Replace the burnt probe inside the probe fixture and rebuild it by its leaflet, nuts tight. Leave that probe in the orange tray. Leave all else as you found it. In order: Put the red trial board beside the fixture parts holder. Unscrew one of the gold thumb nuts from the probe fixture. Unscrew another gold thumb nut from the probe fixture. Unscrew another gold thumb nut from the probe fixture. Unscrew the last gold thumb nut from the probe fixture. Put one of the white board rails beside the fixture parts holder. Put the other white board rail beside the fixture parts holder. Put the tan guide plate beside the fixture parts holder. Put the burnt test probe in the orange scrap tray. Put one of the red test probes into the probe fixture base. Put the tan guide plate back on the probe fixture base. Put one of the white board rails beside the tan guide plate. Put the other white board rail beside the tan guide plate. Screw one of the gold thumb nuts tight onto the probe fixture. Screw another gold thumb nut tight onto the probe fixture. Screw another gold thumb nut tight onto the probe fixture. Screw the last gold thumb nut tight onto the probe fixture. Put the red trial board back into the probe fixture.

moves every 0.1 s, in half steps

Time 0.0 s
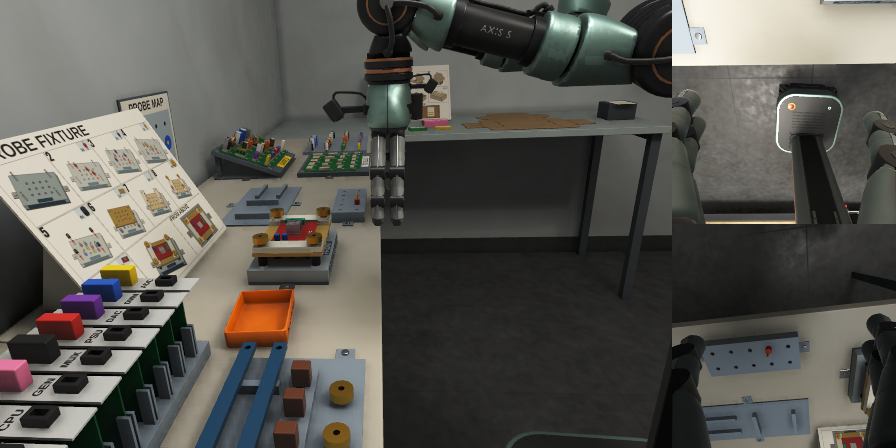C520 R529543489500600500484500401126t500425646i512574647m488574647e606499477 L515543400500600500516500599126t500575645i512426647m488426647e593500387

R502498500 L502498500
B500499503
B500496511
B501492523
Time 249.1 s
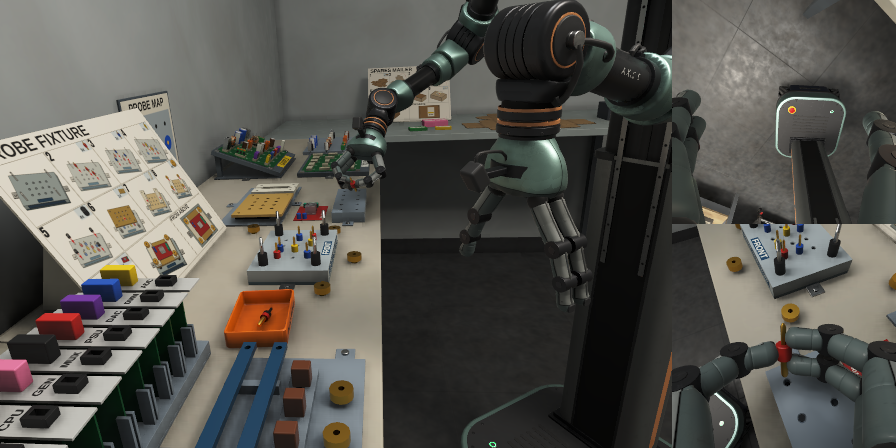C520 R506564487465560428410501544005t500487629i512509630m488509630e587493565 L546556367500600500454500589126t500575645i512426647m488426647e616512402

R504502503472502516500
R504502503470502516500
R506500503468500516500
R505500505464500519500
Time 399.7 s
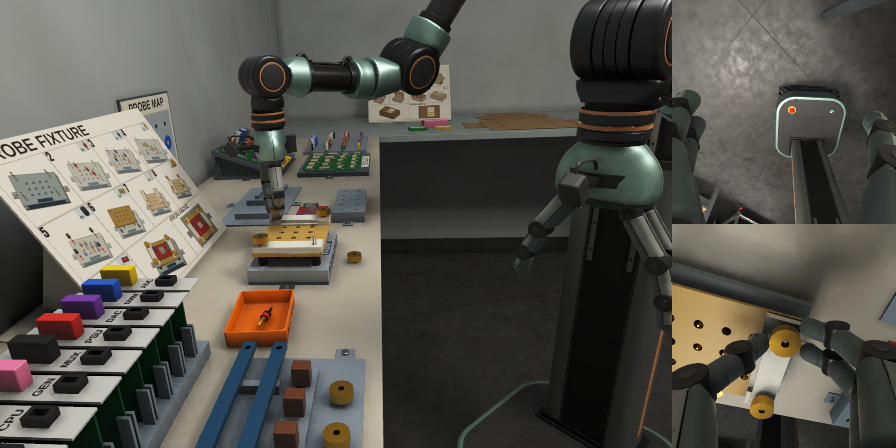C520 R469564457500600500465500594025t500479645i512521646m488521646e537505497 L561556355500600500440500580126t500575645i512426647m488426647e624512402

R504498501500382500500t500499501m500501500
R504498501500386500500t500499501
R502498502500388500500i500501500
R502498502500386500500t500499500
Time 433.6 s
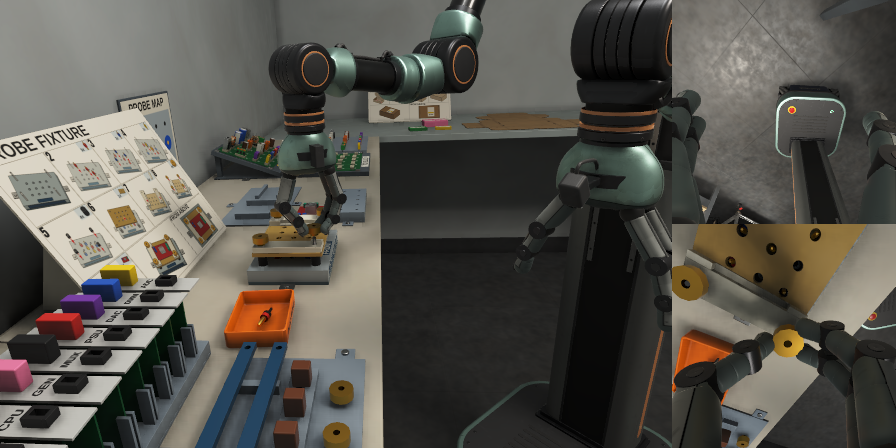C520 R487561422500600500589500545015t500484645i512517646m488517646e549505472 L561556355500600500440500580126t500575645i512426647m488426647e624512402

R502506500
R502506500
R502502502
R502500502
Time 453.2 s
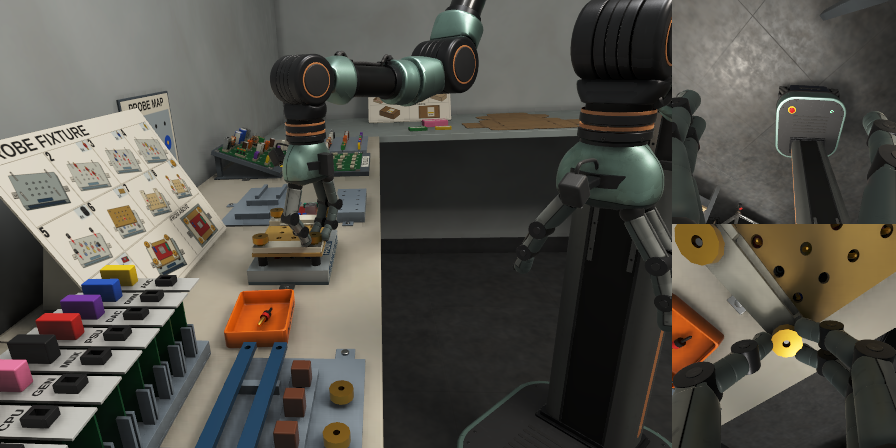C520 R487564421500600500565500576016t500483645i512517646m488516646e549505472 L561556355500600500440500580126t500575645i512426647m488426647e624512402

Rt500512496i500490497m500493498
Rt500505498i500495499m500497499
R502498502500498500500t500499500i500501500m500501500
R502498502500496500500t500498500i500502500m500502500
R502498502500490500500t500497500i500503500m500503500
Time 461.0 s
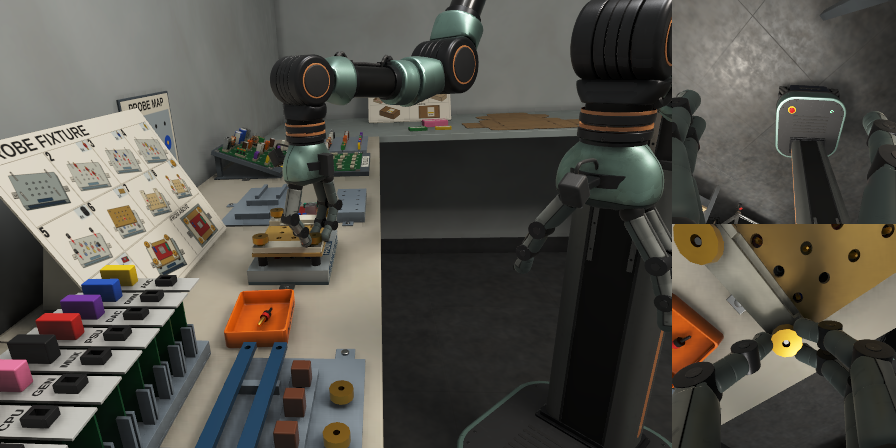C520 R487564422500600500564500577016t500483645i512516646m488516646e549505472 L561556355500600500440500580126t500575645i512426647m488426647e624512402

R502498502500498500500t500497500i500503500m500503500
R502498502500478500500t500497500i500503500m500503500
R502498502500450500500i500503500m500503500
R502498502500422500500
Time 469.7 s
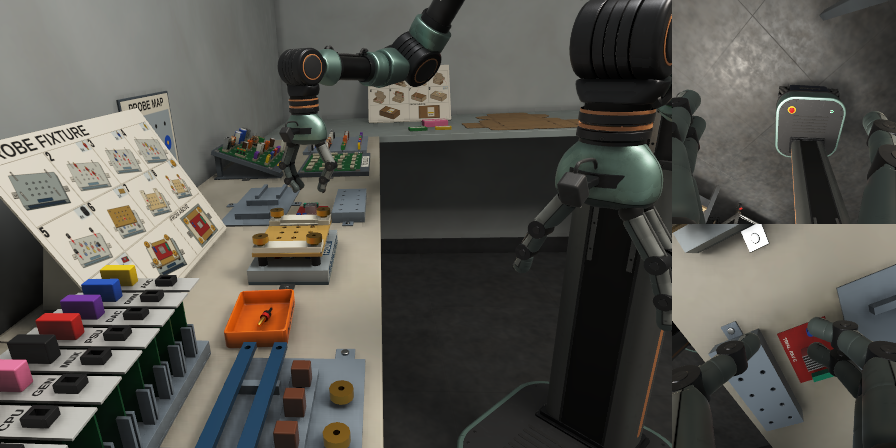C520 R483562489500600500407500538038t500472645i512527647m488527647e547502534 L561556355500600500440500580126t500575645i512426647m488426647e624512402

R495516607500448500500
R497528589500456500500
R498540561500470500500
R500530530500484500500
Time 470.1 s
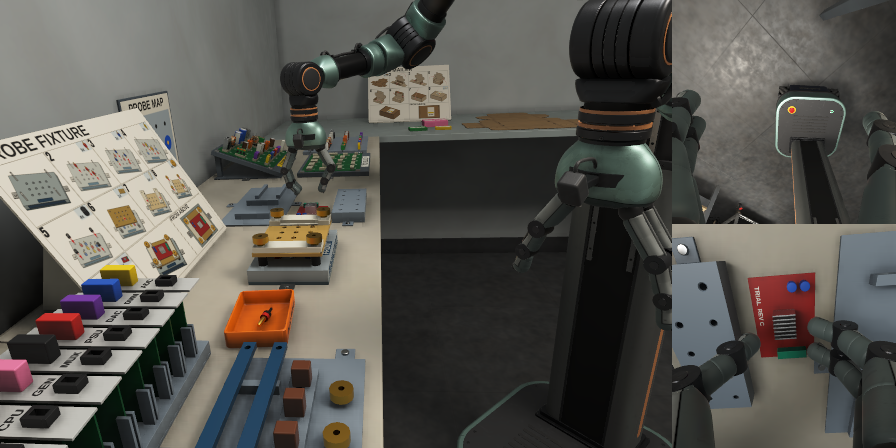C520 R482569505500600500401500510038t500472645i512527647m488527647e546493548 L561556355500600500440500580126t500575645i512426647m488426647e624512402

R503512510
hold
hold
hold
hold
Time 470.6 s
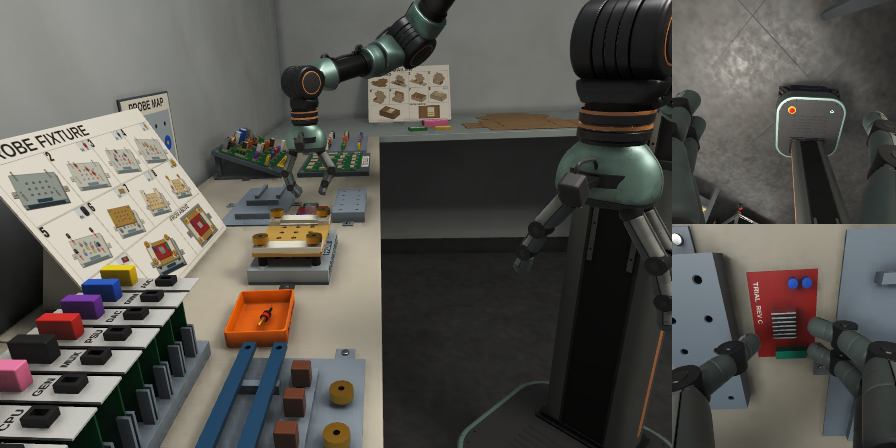C520 R482569506500600500400500509038t500472645i512527647m488527647e547493549 L561556355500600500440500580126t500575645i512426647m488426647e624512402

R502518500
R502538500
R504542498
R502536498
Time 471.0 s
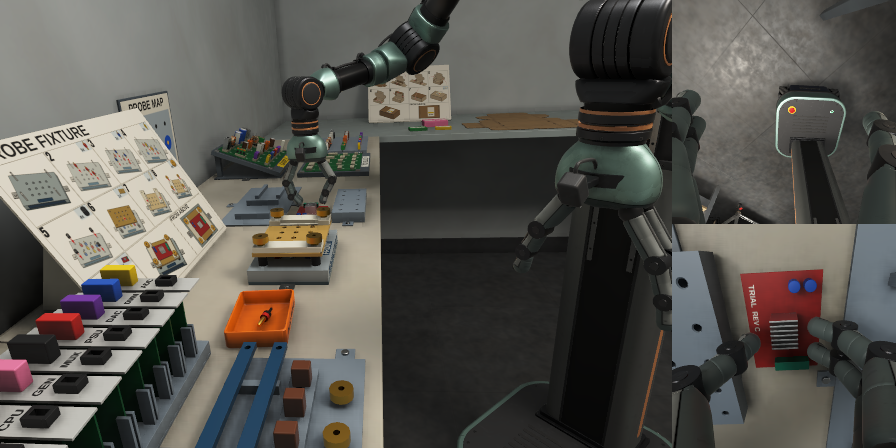C520 R482576506500600500400500509038t500472645i512527647m488527647e548497545 L561556355500600500440500580126t500575645i512426647m488426647e624512402

R502520500
hold
R504498501
hold
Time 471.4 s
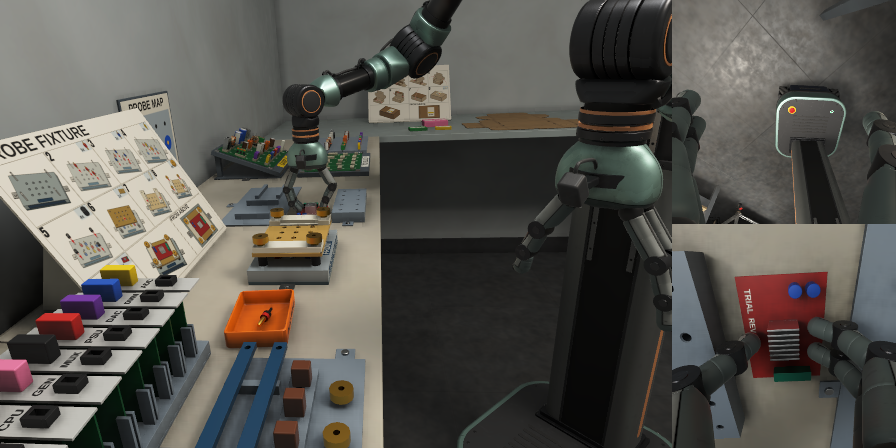C520 R482579506500600500400500509038t500472645i512527647m488527647e549498543 L561556355500600500440500580126t500575645i512426647m488426647e624512402

Rt500504500i500495500m500495500
hold
Rt500504500i500495500m500495500
Rt500504500i500495500m500495500
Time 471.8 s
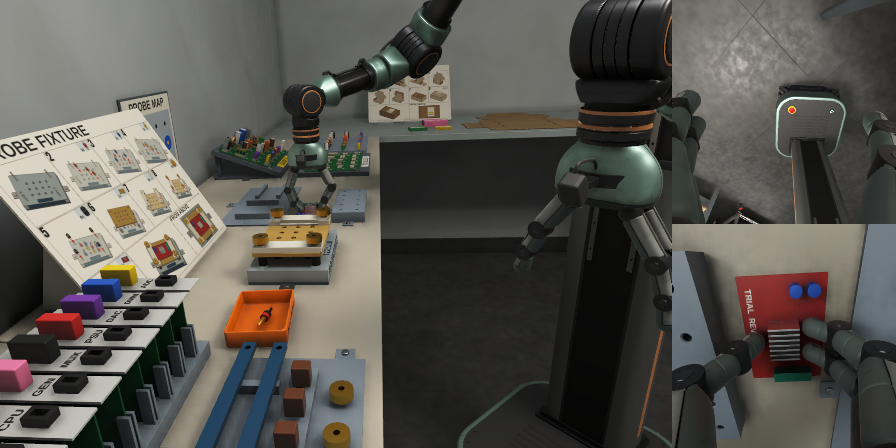C520 R482579506500600500400500509030t500475645i512523647m488523647e549498543 L561556355500600500440500580126t500575645i512426647m488426647e624512402

Rt500504500i500495500m500495500
Rt500504500i500495500m500495500
Rt500504500i500494500m500494500
Rt500504500i500494500m500494500
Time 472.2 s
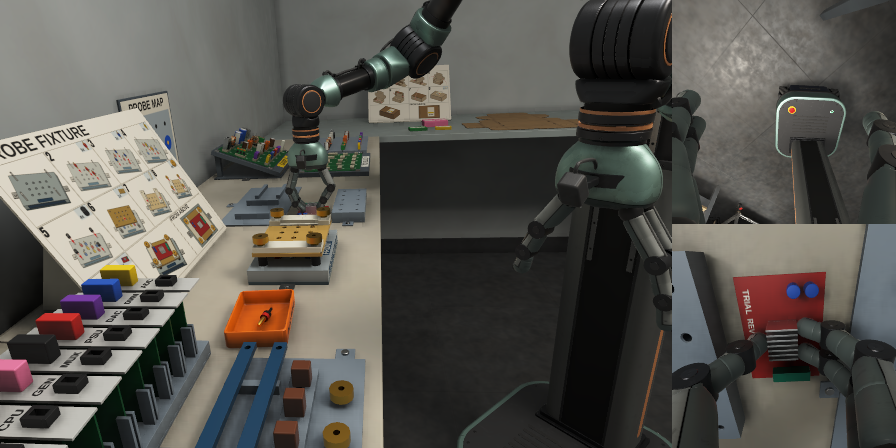C520 R482579506500600500400500509022t500479646i512518647m488518647e549498543 L561556355500600500440500580126t500575645i512426647m488426647e624512402

Rt500502499i500498499m500498499
Rt500509497i500494497m500494497
Rt500515494i500490495m500490495
Rt500517493i500488495m500488495
hold
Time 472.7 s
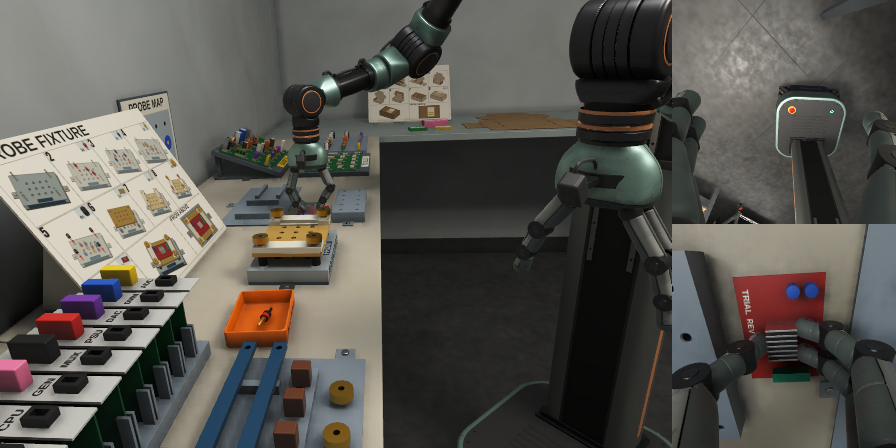C520 R482579506500600500400500509019t500480645i512516646m488516646e549498543 L561556355500600500440500580126t500575645i512426647m488426647e624512402

Ri500488496
hold
hold
R502484500
R502470498
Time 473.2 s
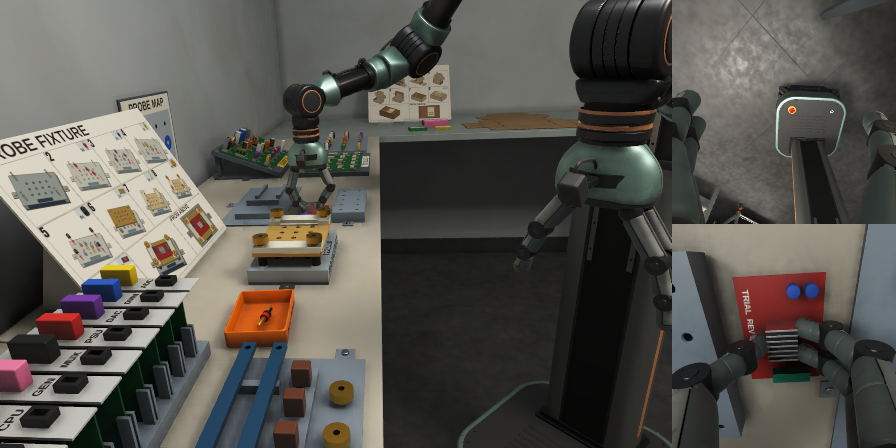C520 R482579506500600500400500509019t500481645i512517646m488517646e549498544 L561556355500600500440500580126t500575645i512426647m488426647e624512402

R501444490
R501424476500502500500
R501428445
R497440416
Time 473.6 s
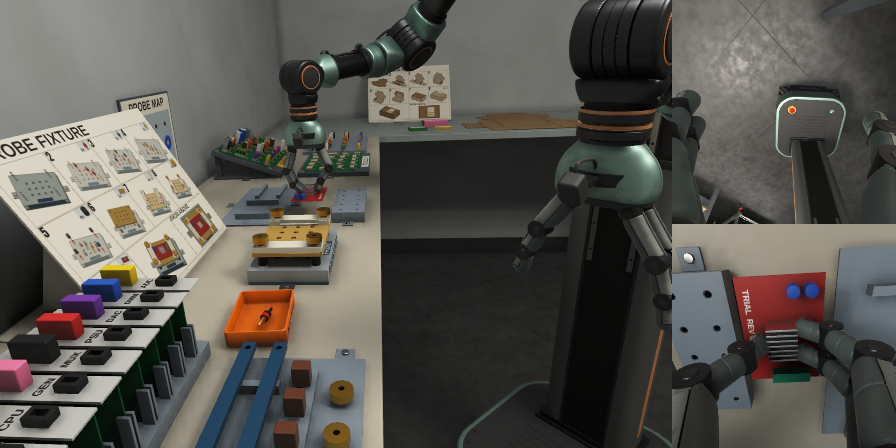C520 R482565500500600500400500510019t500481645i512516646m488517646e546495546 L561556355500600500440500580126t500575645i512426647m488426647e624512402

R495460396
R496470386
R498478387
R496480390
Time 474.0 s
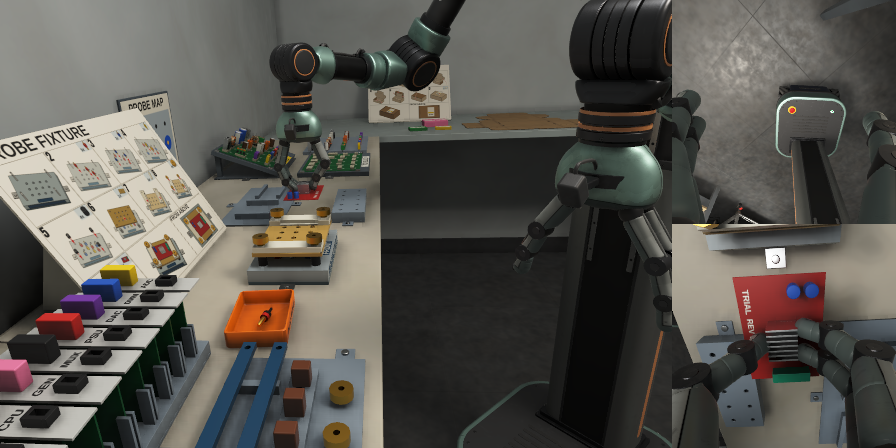C520 R480558477500600500400500510019t500481645i512517646m488517646e544505524 L561556355500600500440500580126t500575645i512426647m488426647e624512402

R496480390
R496478390
R496482390
R496488392
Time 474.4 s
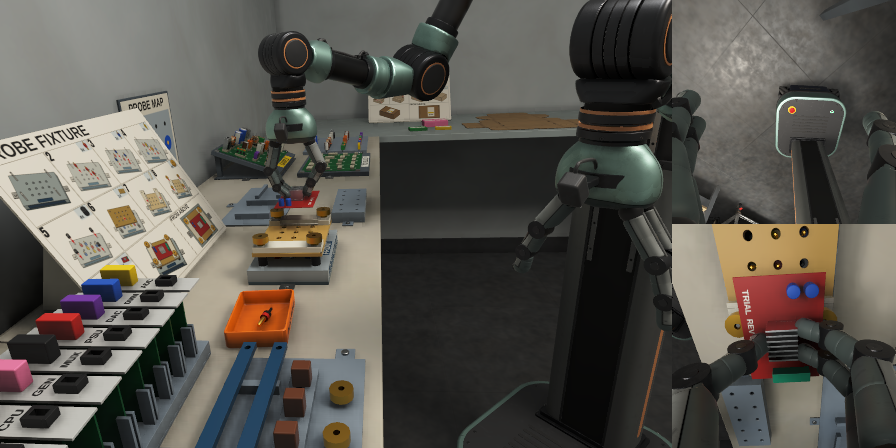C520 R479555453501600500401501510019t500481645i512517646m488517646e543508498 L561556355500600500440500580126t500575645i512426647m488426647e624512402

R499508413
R499524444
R500520472
R501506492
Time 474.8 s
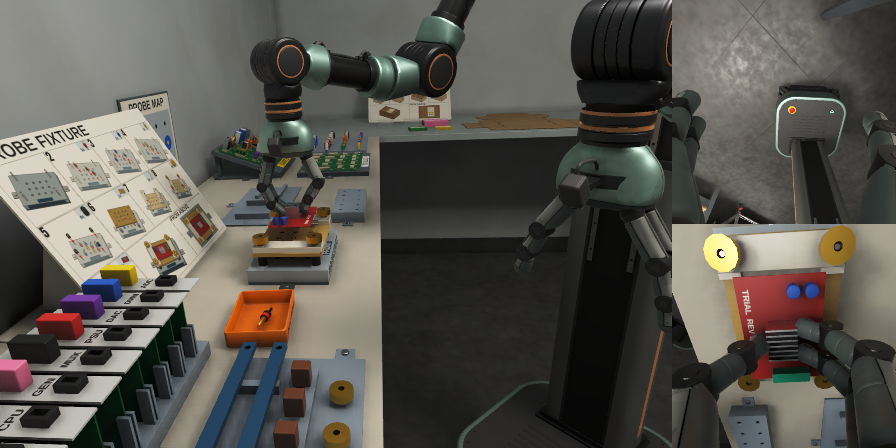C520 R478558439501600500400501510019t500481645i512516646m488517646e543506485 L561556355500600500440500580126t500575645i512426647m488426647e624512402

hold
hold
R500506502506500501500
R500516500512500502500
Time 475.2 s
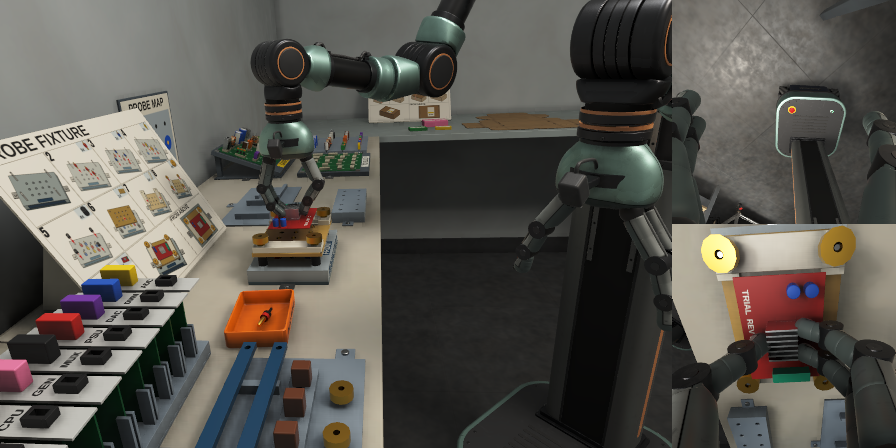C520 R478559439500600502400500510019t500481645i512517646m488517646e543506484 L561556355500600500440500580126t500575645i512426647m488426647e624512402

R502516498510500501500
R502512500506500501500
R502506502
hold
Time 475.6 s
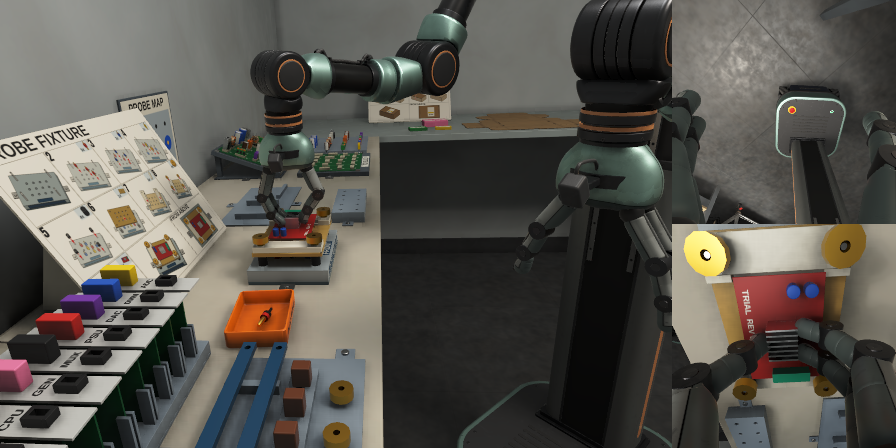C520 R477562439499600507400499510019t500481645i512516646m488517646e543505481 L561556355500600500440500580126t500575645i512426647m488426647e624512402

hold
hold
R502498500
R502500500
R502502500
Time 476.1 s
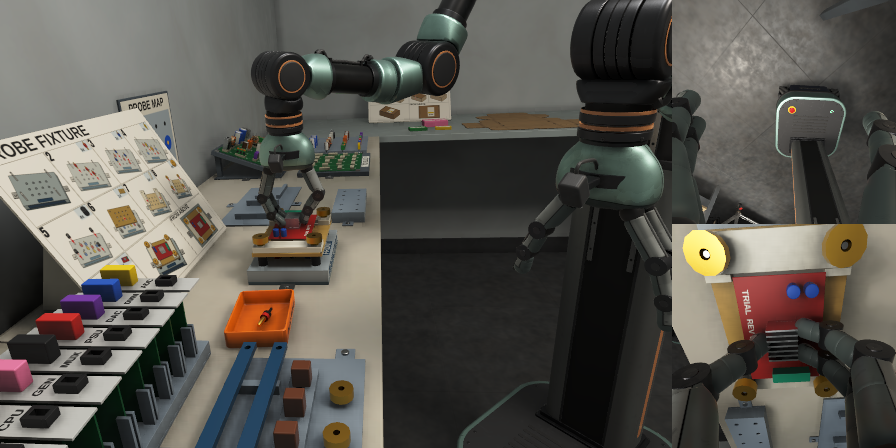C520 R478562439499600507400498510019t500481645i512516646m488517646e543505481 L561556355500600500440500580126t500575645i512426647m488426647e624512402

R502504500
R502502498
R501502496
R502504498496502499500
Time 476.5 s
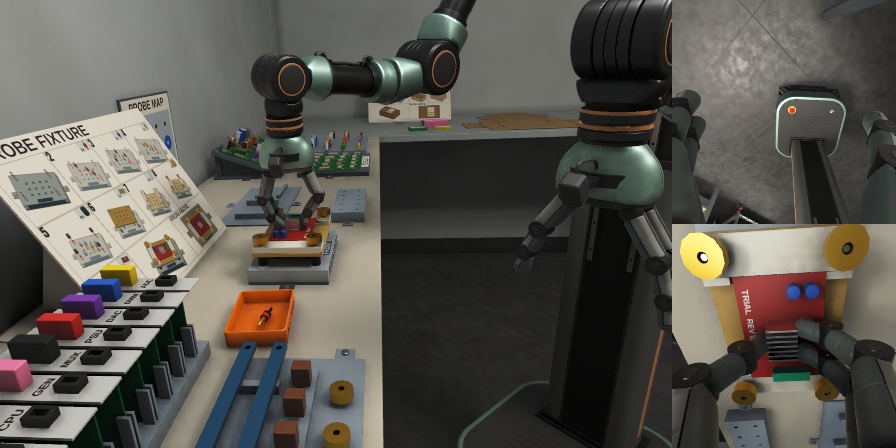C520 R477563439499600507401498510019t500481645i512516646m488517646e543505481 L561556355500600500440500580126t500575645i512426647m488426647e624512402

R502504500492500499500
R502506502490500501500
R502508502490500501500
R502506502
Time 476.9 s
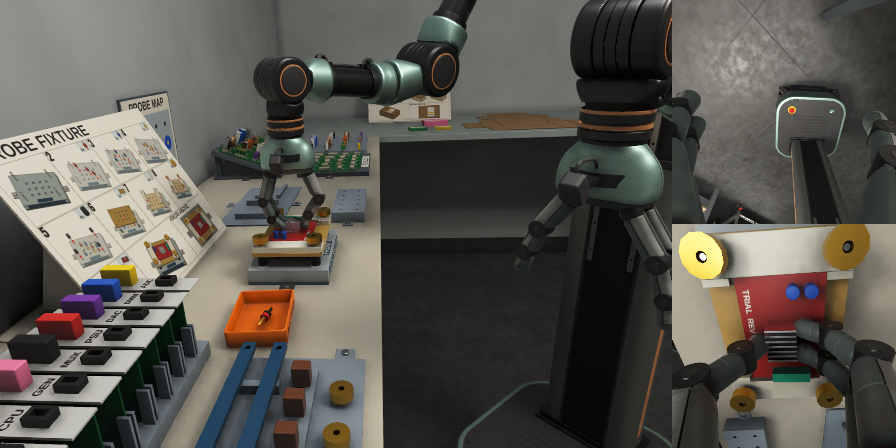C520 R477565439499600501401499510019t500480645i512516646m488516646e544506484 L561556355500600500440500580126t500575645i512426647m488426647e624512402

hold
hold
R502496500
R502488500i500490497m500490498
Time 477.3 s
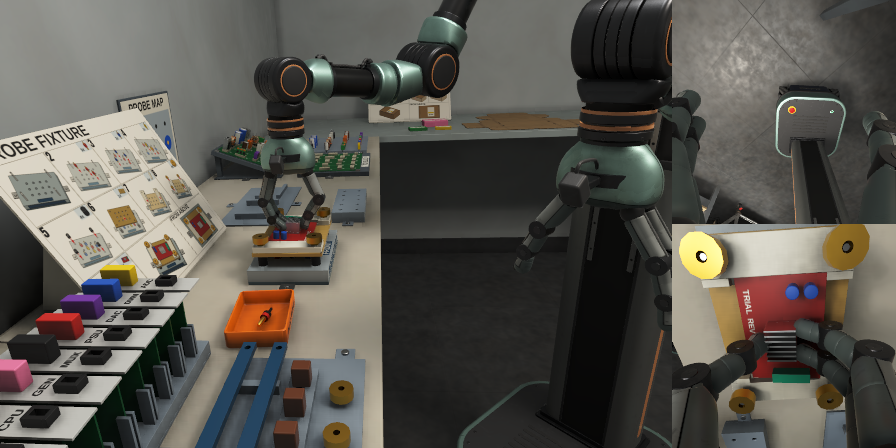C520 R477564439499600500401499510019t500480645i512516646m488516646e544507484 L561556355500600500440500580126t500575645i512426647m488426647e624512402

R502478500
R504472501
R504480501i500488496m500488496
hold
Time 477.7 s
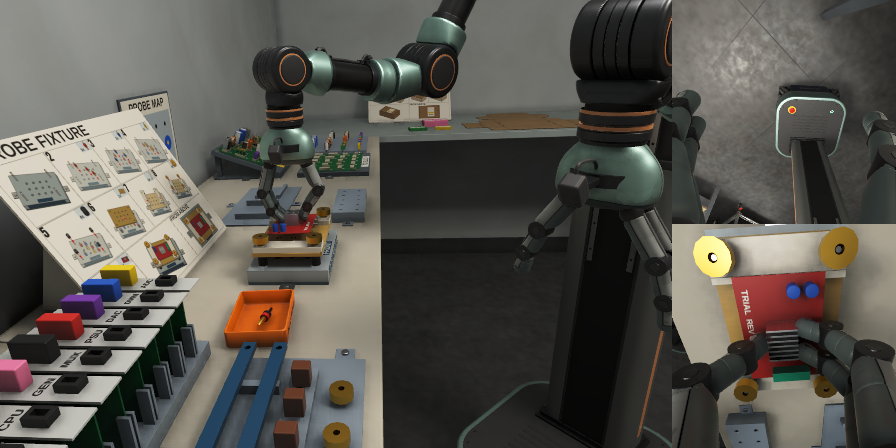C520 R478561439499600500401499510019t500481645i512517647m488517647e544507485 L561556355500600500440500580126t500575645i512426647m488426647e624512402

hold
hold
R502498500508500501500
R502498500516500502500
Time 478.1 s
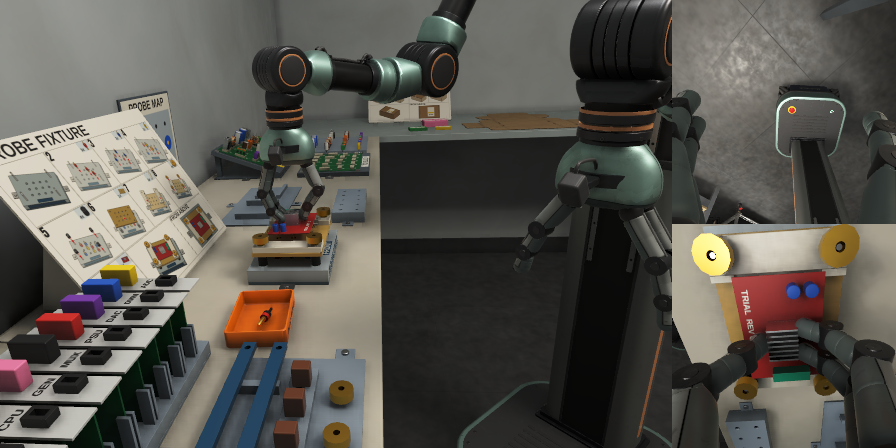C520 R478561439499600504401498510019t500481645i512517647m488517647e544506484 L561556355500600500440500580126t500575645i512426647m488426647e624512402

R502502500516500502500
R502508500
hold
hold
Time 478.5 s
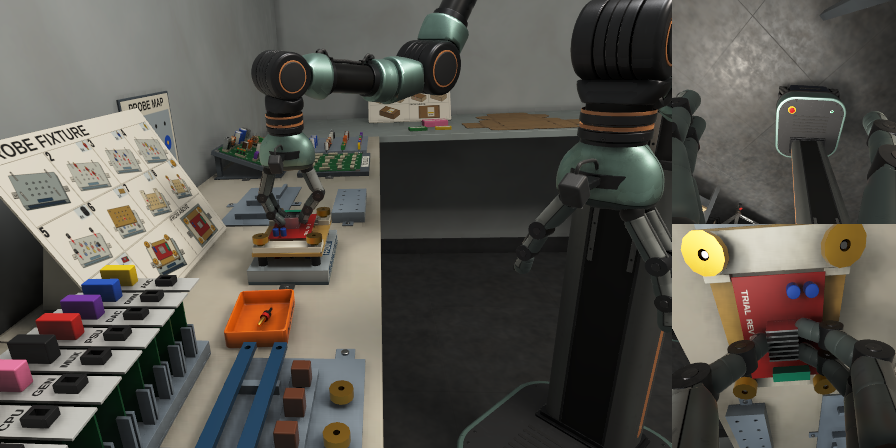C520 R477562439498600510401497510019t500481645i512517647m488517647e544505480 L561556355500600500440500580126t500575645i512426647m488426647e624512402

R502498500500500502500
R504498499
hold
hold
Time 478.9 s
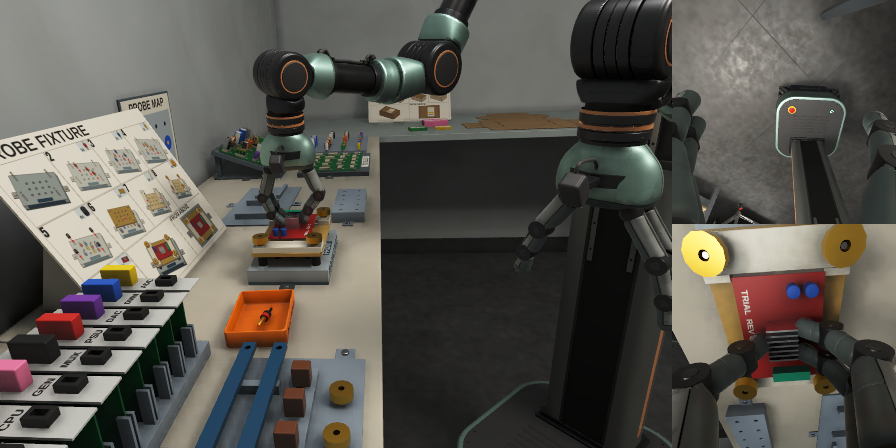C520 R478562439498599510401497510019t500481645i512517647m488517647e544505480 L561556355500600500440500580126t500575645i512426647m488426647e624512402

R502498502
R502500502
R502502502
R502504500
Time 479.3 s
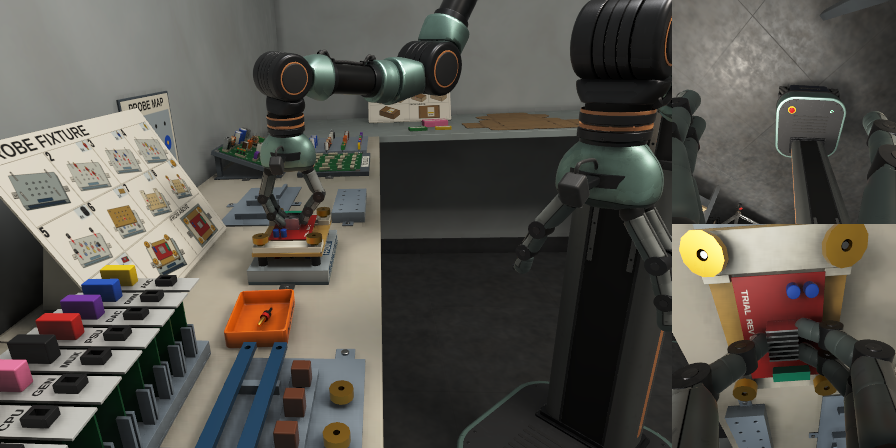C520 R478563439498599510401497510019t500481645i512517647m488517647e544505480 L561556355500600500440500580126t500575645i512426647m488426647e624512402

R502504498
R501502496
R502504498496500501500
R502506500492500501500
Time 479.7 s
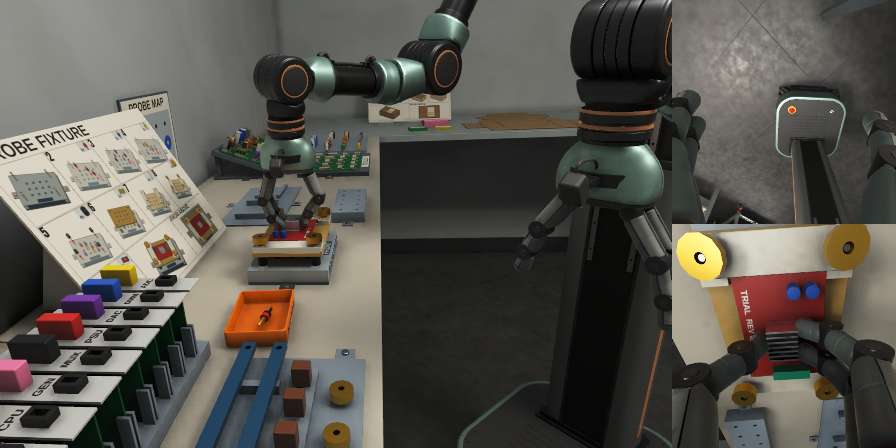C520 R478564439497600508401496510019t500481645i512516646m488517647e544505480 L561556355500600500440500580126t500575645i512426647m488426647e624512402

R502508502490500501500
R502508502490500501500
R502506502
hold
